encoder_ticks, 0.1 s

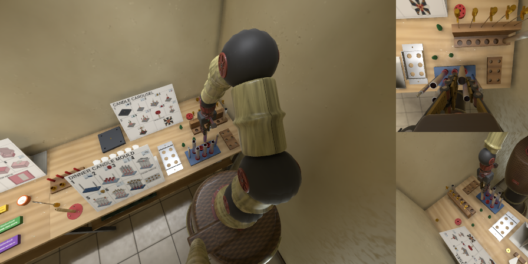R joints 12 6 42 106 -1 26 -11, 465 -94 1022, 1 -1 -100, 0 -100 1, 22. Torso joints 378. Base. Camera 38 162 1853, 45 -21 -87, -43 -90 0
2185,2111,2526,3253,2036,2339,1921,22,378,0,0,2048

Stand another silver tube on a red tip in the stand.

2142,2086,2544,3293,2049,2311,1952,15,378,0,0,2048
